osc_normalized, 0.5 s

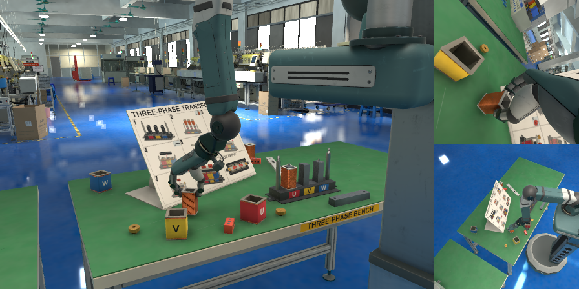R 478 146 67, 22 -24 -95, 73 68 0, 34, tips 16 19 124, 21 68 125, 4 68 125. Base. Camera -301 635 416, 78 -59 -23, -61 -79 -1

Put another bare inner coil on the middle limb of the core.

[0.068, -0.460, 0.445, -0.008, 0.001, -0.265, 0.59, 0.000, 0.000, 0.000, 0.000, 0.000, 0.000, 0.005, -0.007, -0.004, 0.000, 0.000, 0.000]
